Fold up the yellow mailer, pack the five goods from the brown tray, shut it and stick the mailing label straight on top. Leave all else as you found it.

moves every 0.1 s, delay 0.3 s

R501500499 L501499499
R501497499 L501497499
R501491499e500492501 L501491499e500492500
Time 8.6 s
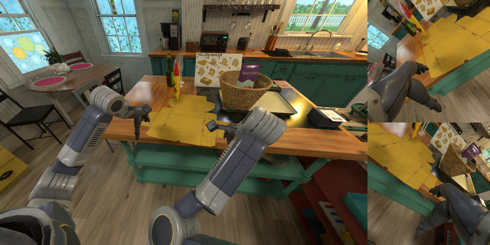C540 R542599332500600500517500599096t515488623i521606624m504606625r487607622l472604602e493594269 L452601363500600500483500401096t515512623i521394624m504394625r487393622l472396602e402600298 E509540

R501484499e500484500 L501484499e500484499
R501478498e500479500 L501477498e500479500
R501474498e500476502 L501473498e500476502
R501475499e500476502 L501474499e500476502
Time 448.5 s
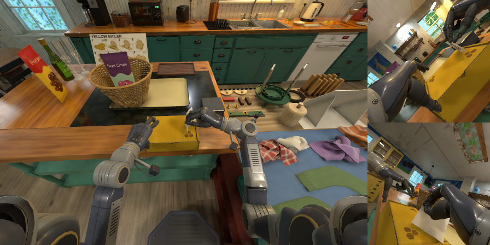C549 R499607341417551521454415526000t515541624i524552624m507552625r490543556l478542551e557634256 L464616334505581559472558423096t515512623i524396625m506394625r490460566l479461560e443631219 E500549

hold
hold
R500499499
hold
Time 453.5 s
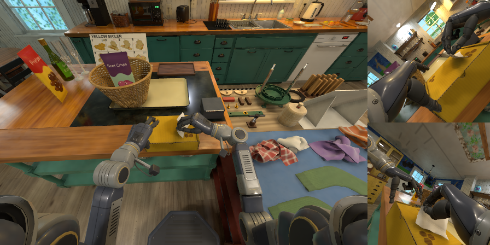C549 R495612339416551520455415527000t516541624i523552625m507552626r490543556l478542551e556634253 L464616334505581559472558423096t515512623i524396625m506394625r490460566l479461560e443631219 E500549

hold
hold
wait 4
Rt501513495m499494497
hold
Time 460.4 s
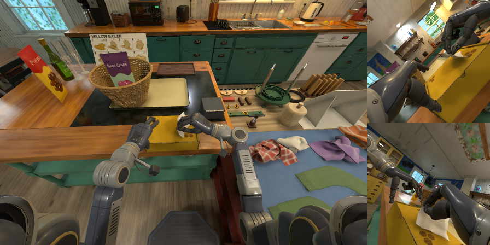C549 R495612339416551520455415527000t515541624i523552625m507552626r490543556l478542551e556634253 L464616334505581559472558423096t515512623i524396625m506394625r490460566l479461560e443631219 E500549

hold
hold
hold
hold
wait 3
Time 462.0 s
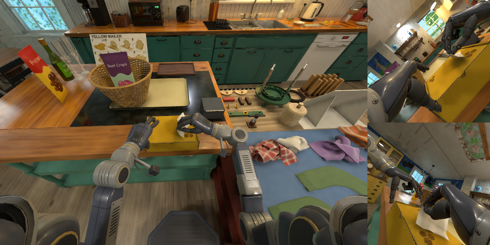C549 R495612339416551520455415527000t515541624i523552625m506551626r490543556l478542551e556634253 L464616334505581559472558423096t515512623i524396625m506394625r490460566l479461560e443631219 E500549

hold
hold
hold
hold
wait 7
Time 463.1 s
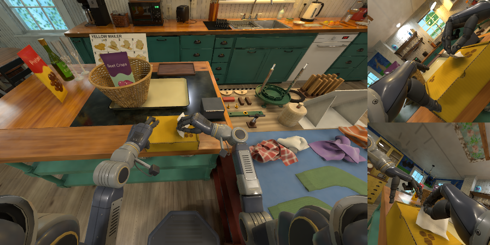C549 R495612339416551520455415527000t515541624i523552625m506551626r490543556l478542551e556634253 L464616334505581559472558423096t515512623i524396625m506394625r490460566l479461560e443631219 E500549

hold
hold
hold
hold
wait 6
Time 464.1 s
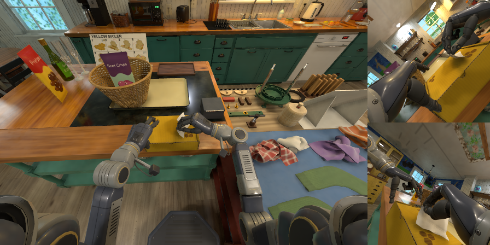C549 R495612339416551520455415527000t515541624i523552625m506551626r490543556l478542551e556634253 L464616334505581559472558423096t515512623i524396625m506394625r490460566l479461560e443631219 E500549

hold
R502492499
R504485499
R505482499
R505483499
R504483499
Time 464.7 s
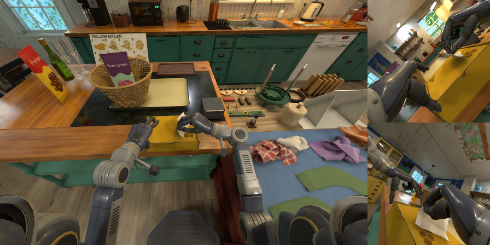C549 R495610339416551520455415527000t515540624i523552625m506551626r490543556l478542551e556634254 L464616334505581559472558423096t515512623i524396625m506394625r490460566l479461560e443631219 E500549

R504484500e507498507
R503490500
R501497499
hold
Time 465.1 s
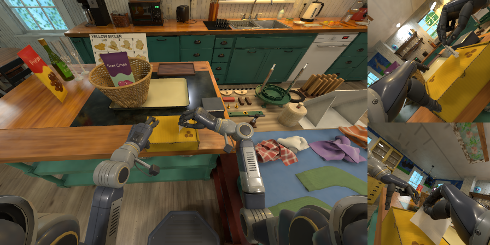C549 R497603339416551520455415527000t515540624i523552625m506551626r490543556l478542551e557634256 L464616334505581559472558423096t515512623i524396625m506394625r490460566l479461560e443631219 E500549

hold
hold
hold
hold
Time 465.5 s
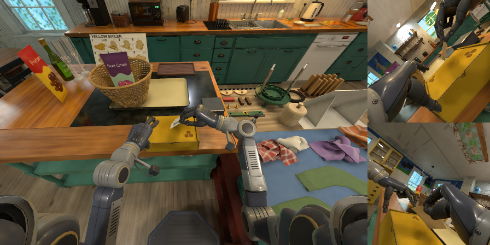C549 R498601339416551520455415527000t515540624i523552625m506551626r490543556l478542551e558633257 L464616334505581559472558423096t515512623i524396625m506394625r490460566l479461560e443631219 E500549

R500499499
hold
hold
hold
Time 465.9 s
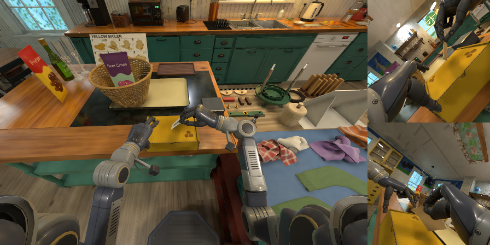C549 R498601339416551520455415527000t515540624i523552625m506551626r490543556l478542551e558633257 L464616334505581559472558423096t515512623i524396625m506394625r490460566l479461560e443631219 E500549

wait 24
R500500499501500500500
R498502499506497500500
R496504498512493500500
R495505498514491499500
R495506498514491499500
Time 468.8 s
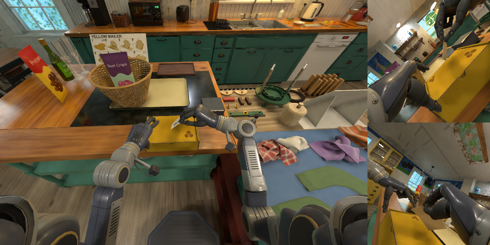C549 R497601339416550521454414522000t515540624i523552625m506551626r490543556l478542551e559633258 L464616334505581559472558423096t515512623i524396625m506394625r490460566l479461560e443631219 E500549

R495508498513492500500
R495509498511494500500
R495511497509495499500
R494514497507495499500
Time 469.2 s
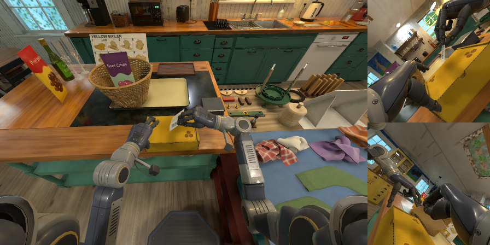C549 R495604338414547520452412498000t515540624i523552625m506551626r490543556l478542551e560632262 L464616334505581559472558423096t515512623i524396625m506394625r490460566l479461560e443631219 E500549

R494515498507496500500
R496513498506497500500
R498508498503498500500
hold
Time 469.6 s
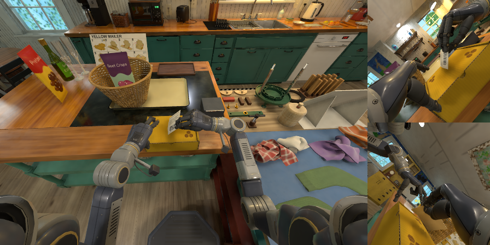C549 R493610338413545519452414483000t515540624i523552625m506551626r490543556l478542551e559632264 L464616334505581559472558423096t515512623i524396625m506394625r490460566l479461560e443631219 E500549

hold
hold
hold
hold
hold
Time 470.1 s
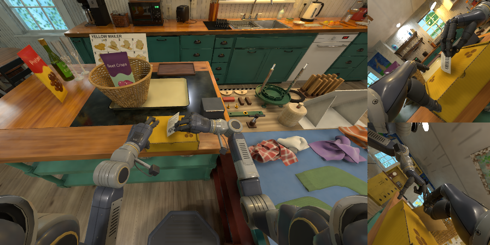C549 R492612338412544519452414480000t515540624i523552625m506551626r490543556l478542551e559631264 L464616334505581559472558423096t515512623i524396625m506394625r490460566l479461560e443631219 E500549

hold
hold
hold
hold
hold
hold
hold
hold
hold
hold
R500499499501500500500
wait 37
R498502500
R497505500
R499507500
R503507500
R505506499
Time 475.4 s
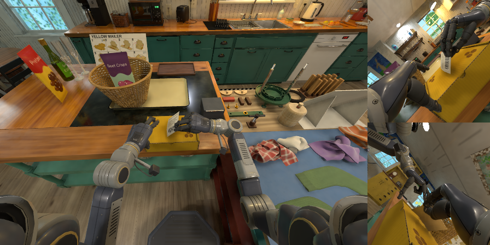C549 R492613338412544519452414480000t515540624i523552625m506551626r490543556l478542551e559631264 L464616334505581559472558423096t515512623i524396625m506394625r490460566l479461560e443631219 E500549

R505507499
R504507500t500512496i499495498
R503506500
R503506499
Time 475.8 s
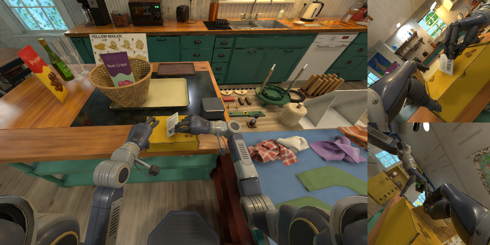C549 R493616338412544519452414480000t515540624i523552625m506551626r490543556l478542551e559632264 L464616334505581559472558423096t515512623i524396625m506394625r490460566l479461560e443631219 E500549

R503506499
hold
R500500499
hold
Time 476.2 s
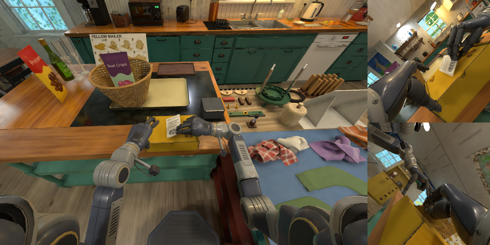C549 R494619338412544519452414480000t515541624i523552625m506551626r490543556l478542551e559632263 L464616334505581559472558423096t515512623i524396625m506394625r490460566l479461560e443631219 E500549

hold
hold
hold
hold
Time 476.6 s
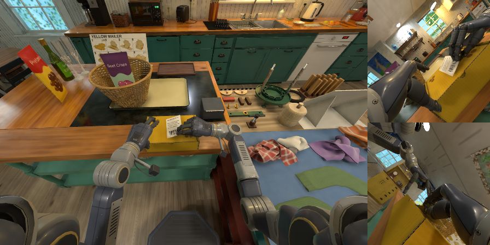C549 R494620338412544519452414480000t515541624i523552625m506551626r490543556l478542551e559632263 L464616334505581559472558423096t515512623i524396625m506394625r490460566l479461560e443631219 E500549

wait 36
Rt501512496m499494497
hold
hold
hold
hold
hold
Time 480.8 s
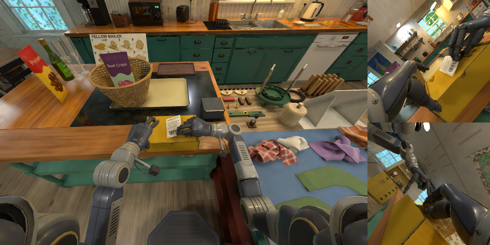C549 R494620338412544519452414480000t515541624i523552625m505551626r490543556l478542551e559632263 L464616334505581559472558423096t515512623i524396625m506394625r490460566l479461560e443631219 E500549

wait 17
R500500498500502500500t501512495m500495497
R500500497500503500500
R500499497500503500500
R500499497500503500500
R500500497500504500500
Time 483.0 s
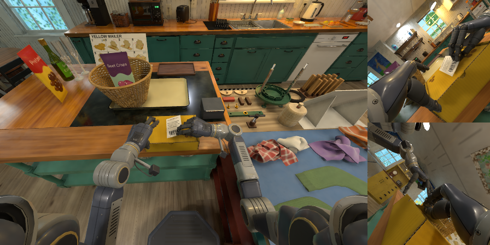C549 R494620338413544521452414481000t515541624i523552625m506551626r490543556l478542551e559632261 L464616334505581559472558423096t515512623i524396625m506394625r490460566l479461560e443631219 E500549

R499500498500504500500
hold
hold
hold
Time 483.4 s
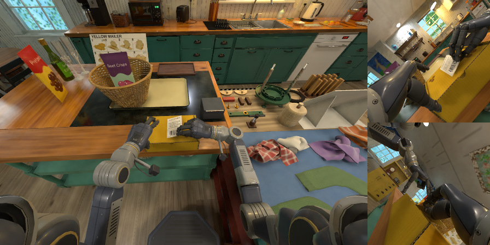C549 R494620337414544526451414484000t515541624i523552625m506551626r490543556l478542551e557633258 L464616334505581559472558423096t515512623i524396625m506394625r490460566l479461560e443631219 E500549

hold
hold
hold
hold
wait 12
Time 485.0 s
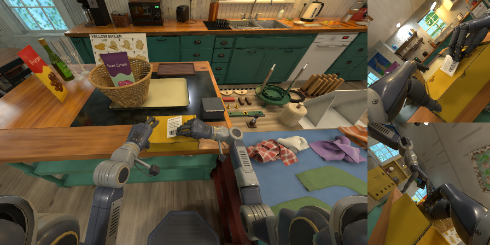C549 R494620337414544526451414484000t515541624i523552625m506551626r490543556l478542551e557633258 L464616334505581559472558423096t515512623i524396625m506394625r490460566l479461560e443631219 E500549

hold
hold
hold
hold
Rt501511496i499494497
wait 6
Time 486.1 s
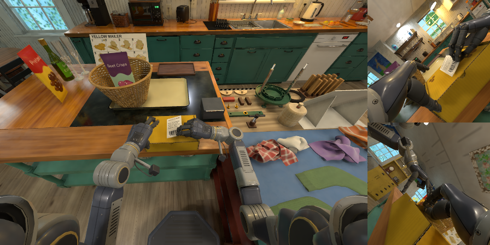C549 R494620337414544526451414484000t515541624i524552625m506551626r490543556l478542551e557633258 L464616334505581559472558423096t515512623i524396625m506394625r490460566l479461560e443631219 E500549

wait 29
L504498505493500502500
L508496510486499504500
L509495512483498505500
L509496512482497505500
L509495511483497505500
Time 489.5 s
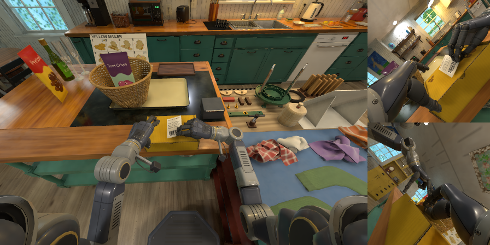C549 R494620337414544526451415484000t515541624i524552625m506551626r490543556l478542551e557633258 L465616336502586550471549418096t515512623i524396625m506394625r490460566l479461560e444634232 E500549

L509495510483498505500
L509496510483499505500
L509497511483499505500
L509500511485498505500
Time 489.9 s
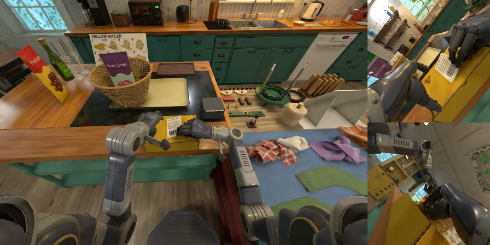C550 R494620337414544526451414484000t515541624i524552625m506551626r490543556l478542551e557633257 L469615340495595529471527408096t515512623i524396625m506394625r490460566l479461560e445634255 E500549

L509504511488499506500
L508509510492499506500
R500499498 L507513508496499505500
L504513504499500503500
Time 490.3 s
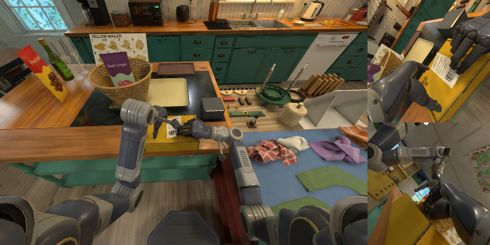C550 R494620337414544526451414484000t515541624i524552625m506551626r490543556l478542551e557633257 L473615345485599503472499404096t515512623i524396625m506394625r490460566l479461560e450626280 E500549

L501511500
L500509499
L500508499500500500500
Li500498499
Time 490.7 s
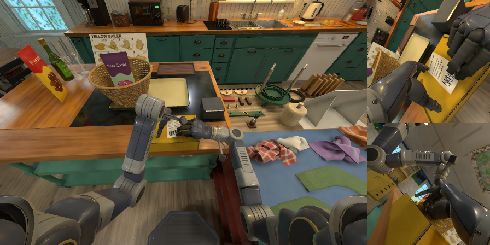C550 R494620337414544526451414484000t515541624i524552625m506551626r490543556l478542551e557633257 L475620347479598499473494404096t515512623i524396625m506394625r490460566l479461560e450625281 E500549

L499505499
L499497500m501500500
L499489497i500497499
L500489486502500499500
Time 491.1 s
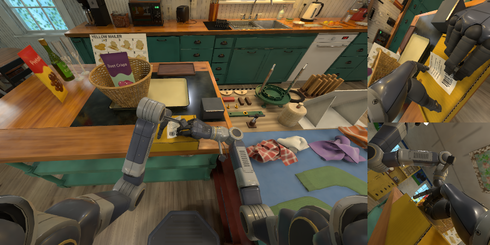C549 R494620337414544526451414484000t515541624i524552625m506551626r490543556l478542551e557633258 L475621348480598501473496404096t515512623i523396625m506394625r490460566l479461560e450627279 E500549

L501495474507500498500i500497499
L501502470511501498500
L501506473513501498500
L501509477515500499500
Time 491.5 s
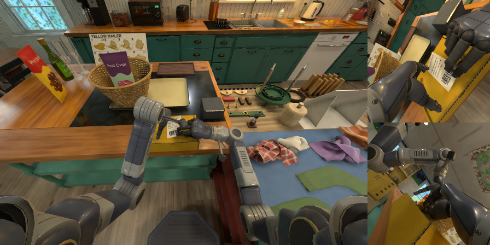C550 R494620337414544526451414484000t515541624i524552625m506551626r490543556l478542551e557633257 L475618342481598505473500404096t515512623i523394624m506394625r490460566l479461560e450628276 E500549

R500500500 L501511480517500500500
L501511481517500499500
L500511481516500499500
L500510485513500500500
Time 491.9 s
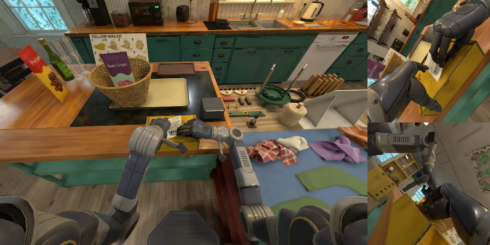C550 R494620337414544526451414484000t515541624i524552625m506551626r490543556l478542551e557633257 L476622333483595528473522406096t515512623i523394624m506394625r490460566l479461560e444635251 E500549

L501509490508501500500
L501509496
L500509499501500500500
L500509499
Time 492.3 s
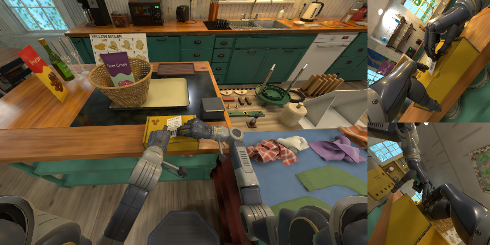C549 R494620337414544526451414484000t515541624i524552625m506551626r490543556l478542551e557633258 L476626327485588545472540413096t515512623i523394624m506394625r490460566l479461560e439633227 E500549

L500508499
Li500502501
L499504499i501503501
Li501504502
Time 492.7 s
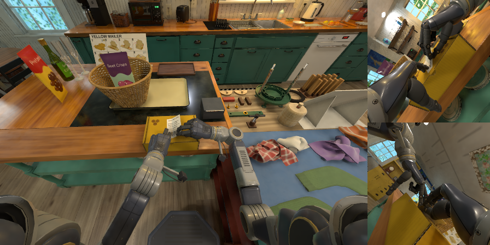C549 R494620337414544526451414484000t515541624i524552625m506551626r490543556l478542551e557633258 L476629327485587546472541413096t515512623i523392623m506394625r490460566l479461560e438632224 E500549

Li501505502
Li501506502
Li501506502
Li501507502
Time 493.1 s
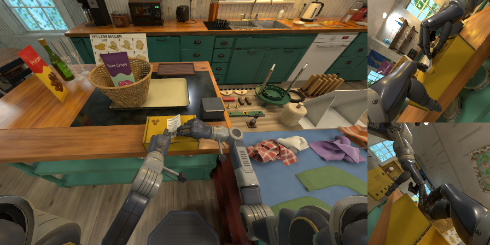C549 R494620337414544526451414484000t515541624i524552625m506551626r490543556l478542551e557633258 L476630327485587547472542414096t515512623i523391623m506393625r490460566l479461560e437632223 E500549

L499501499i501507503
L499499499i501508503
R499499498500501500500 L498499500498501500500i501508503
R498499497500503500500 L496500500499503500500
R497500497500504500500 L495501499499503501500i501507502
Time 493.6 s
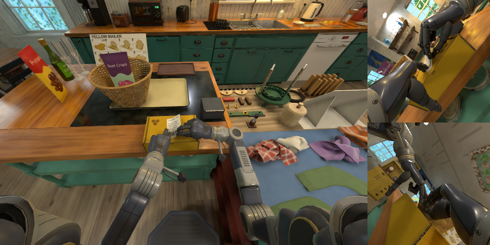C549 R494620337414544526451414484000t515541624i524552625m506551626r490543556l478542551e557633258 L476629327485587547472542414096t515512623i524392623m506393625r490460566l479461560e437632223 E500549

R497500497500503500500 L495502499499503501500i500506502
hold
R498500499
L499504499
